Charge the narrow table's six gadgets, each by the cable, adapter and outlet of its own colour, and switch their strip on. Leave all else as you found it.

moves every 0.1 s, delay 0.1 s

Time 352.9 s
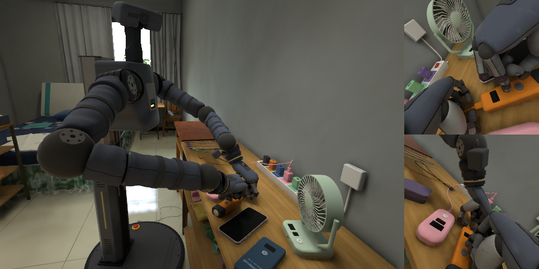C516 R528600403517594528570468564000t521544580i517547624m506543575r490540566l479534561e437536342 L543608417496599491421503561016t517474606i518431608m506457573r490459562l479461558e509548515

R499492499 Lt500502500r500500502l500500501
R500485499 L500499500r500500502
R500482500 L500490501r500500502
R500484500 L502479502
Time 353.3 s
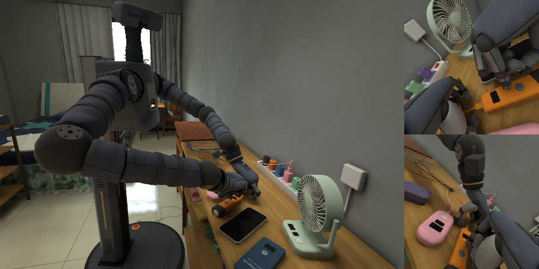C516 R528597403516595528570469564000t521544580i517547624m506543575r490540566l479534561e436533341 L543608417496599491421502561021t517478607i517428608m506456574r490459564l478461559e509548515

R500490500 L507472507e510484509
L510471510r500500501e511482511
L512473512e509484512
L510477510
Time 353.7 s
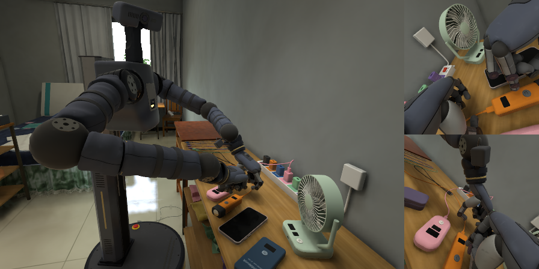C516 R527592403517595528570469564000t521544580i517547624m506543575r490540566l479534561e436531340 L545597420496599491421503561021t517478607i517428608m506456574r490459566l478461559e512542519

L506486506
hold
hold
hold
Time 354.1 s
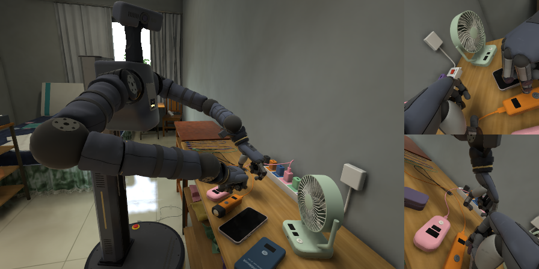C516 R528592402516595528570469564000t521544580i517547624m506543575r490540566l479534561e436531340 L548591422496599491421502561021t517478607i517428608m506456574r490460566l478461559e514539521

L500500500
R500500501
L499499501
L498499501
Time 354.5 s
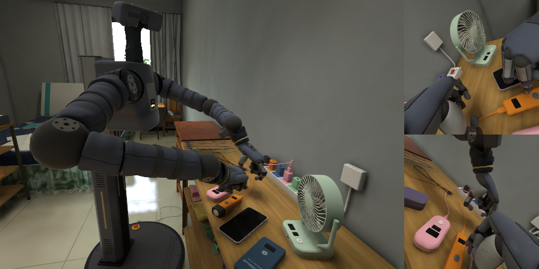C516 R528592403516595528570469564000t521544580i517547624m506543575r490540566l479534561e436531340 L548591422496599491421502561021t517478607i517428608m506456574r490460566l478461559e514539521

hold
hold
R500491500 L495501510500506500500t500498500i500502500
R499480500499499500500 L490503520500513499500t500495499i501510500
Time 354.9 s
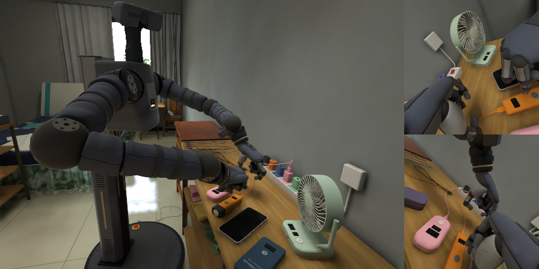C516 R528592403516595528570469564000t521544580i517547624m506543575r490540566l479534561e436531340 L547590423496599491422503562021t517478607i517428608m506456574r490460566l478461559e514539522

R496467502496495501500 L488504529501517499500t500495500i500505500
R491459504493491502500 L486504531501518499500i500505500
R488454503491488502500 L485504531501519500500i500503500
R486453502490487502500 L484504531501520500500t500499500e500493535
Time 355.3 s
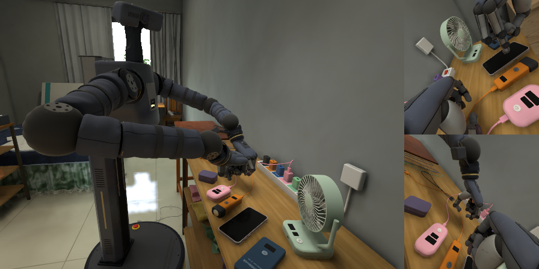C516 R524575403512597521563476574000t521544580i517547624m506543575r490540566l479534561e436521338 L541592436495600493442503582012t517473607i517435608m506456574r490460566l478461559e514539539

R485452502490486503500 L485503531500520500500t500498500e499491534
R484452503491486504500 L485504532500519500500t500496500
R485452504491486504500 L485504532501519500500t501498499i501503499
R485454504491486504500 L485504531501519500500t501492496i502509496m500500498r500500498l501499498
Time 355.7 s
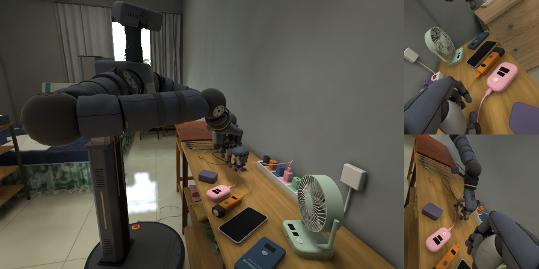C516 R517554404505600508547490588000t521544580i517547624m506543575r490540566l479534561e438519338 L534594450495600496468503595008t517470607i518437608m506456574r490460566l478461559e513536553

R487460503493488504500 L485504530501520500500t500499499i500502499m500501500r499500500l501500500
R491470502495491504500 L485505531501520500500t501493497i501506497m500500498r500500498l500500499
R495484501497495503500 L485504532501520500500t500502502i499495502m500500501r500500501l500500501
L485504531500520501500i499496502l500500501
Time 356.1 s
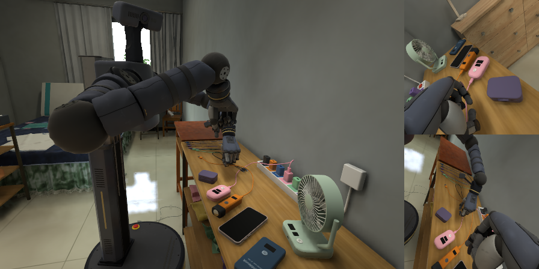C516 R513541404500600500535500594000t521544580i517547624m506543575r490540566l479534561e447523340 L528596463494600498497502600000t518465604i519443605m506457573r490460565l479461558e510535563

L485504531500519501500
R500500500 L485504531501519501500
L485504531501520501500
L485504531501520501500e492498516
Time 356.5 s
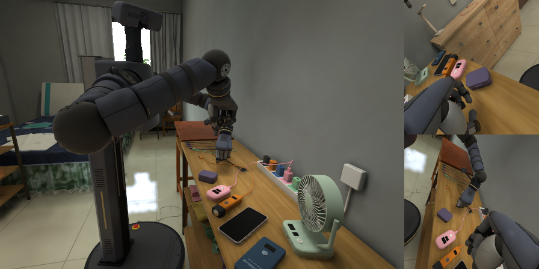C516 R513541404500600500535500594000t521544580i517547624m506543575r490540566l479534561e447523340 L522597475493600500521501598006t518468606i518438608m506457574r490460566l479461559e506536570

L485504531500520501500e493497514
L486504531500520501500
L485505531501519501500
L485504531501519501500
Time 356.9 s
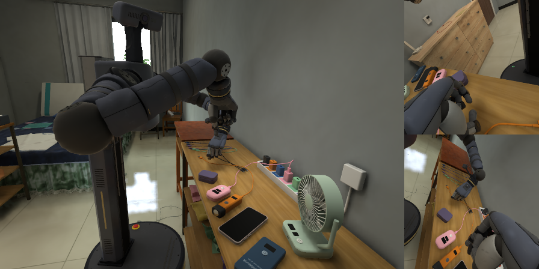C516 R513541404500600500535500594000t521544580i517547624m506543575r490540566l479534561e447523340 L514599490493600503552501586006t518468606i518438608m506457574r490460566l479461560e502535577

L485504531501519502500
L486504531500519502500
L485505530500519502500
L486506529500518501500
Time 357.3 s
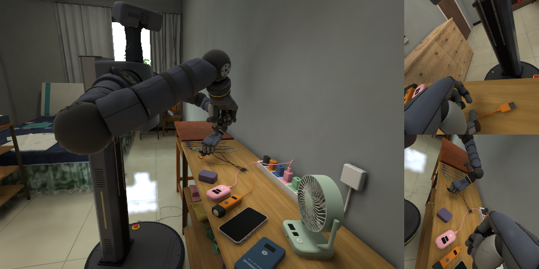C516 R513541404500600500535500594000t521544580i517547624m506543575r490540566l479534561e447523340 L509601502492600505571503570006t518468606i518438608m506457574r490460566l479461560e499535581

L489510522501513501500
L494514514501508501500e499501501
L497510506
hold
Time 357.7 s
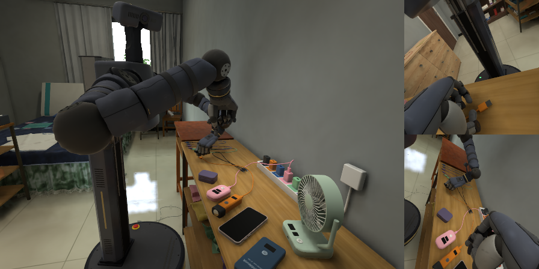C516 R513541404500600500535500594000t521544580i517547624m506543575r490540566l479534561e447523340 L505605510491599507582503557006t518468606i518438608m506457574r490460566l479461560e497536584

L500500500
hold
L500501500
L500506500500502500500
L500511500500503500500
L500511500
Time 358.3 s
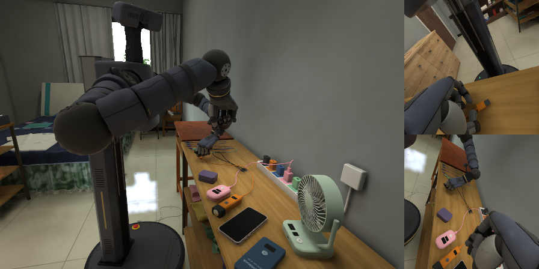C516 R513541404500600500535500594000t521544580i517547624m506543575r490540566l479534561e447523340 L504607510491599507583503555006t518468606i518438608m506457574r490460566l479461560e497537583

L500509500
L500506500
L500504500
hold
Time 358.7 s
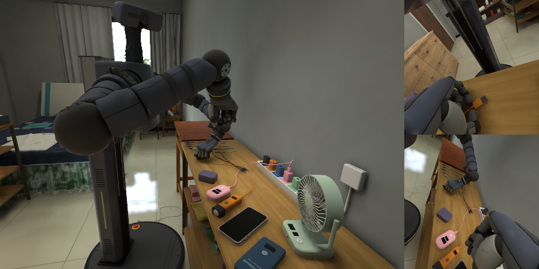C516 R513541404500600500535500594000t521544580i517547624m506543575r490540566l479534561e447523340 L505610510491599507584503555006t518468606i518438608m506457574r490460566l479461560e497538582

hold
Lt500496500i501504500
Lt500495500i501505500
hold
Li500505500
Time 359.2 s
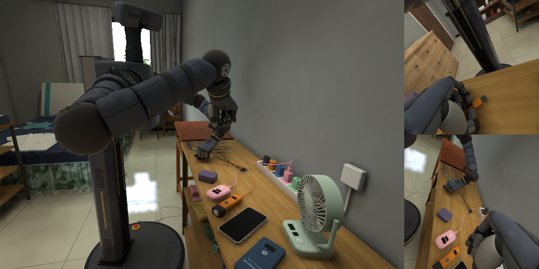C516 R513541404500600500535500594000t521544580i517547624m506543575r490540566l479534561e447523340 L505611510492599507584503555001t518465606i519442608m506457574r490460566l479461560e497538582

Li500505500
Li500505500
Lt500498501i501504500
Lt500502500i500501500
